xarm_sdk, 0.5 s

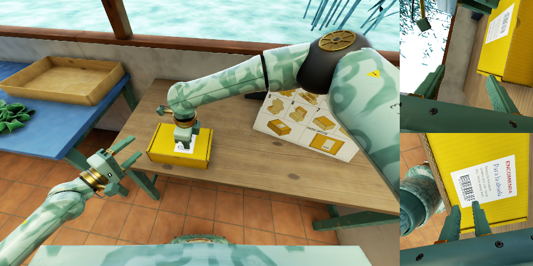R 446 46 133, 1 0 -100, 98 -17 1, 21. L 404 222 167, 84 -52 -12, -14 1 -99, 70. Base. Head 0 52. Camera 144 1 579, 62 0 -79, 0 -100 0
right.set_servo_cartesian([446.0, 46.2, 132.6, 179.6, -0.3, 80.0])
right.set_gripper_position(159)
left.set_servo_cartesian([404.3, 221.7, 166.8, -97.2, -3.7, -121.3])
left.set_gripper_position(540)
base.move(0.0, 0.0, 0.0)
head.move(0.1, 52.0)

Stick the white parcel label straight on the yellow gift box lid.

right.set_servo_cartesian([419.6, -56.5, 177.3, 180.0, -0.4, 80.0])
right.set_gripper_position(543)
left.set_servo_cartesian([403.7, 221.0, 166.4, -97.2, -3.6, -121.3])
base.move(-0.1, 0.0, 0.0)
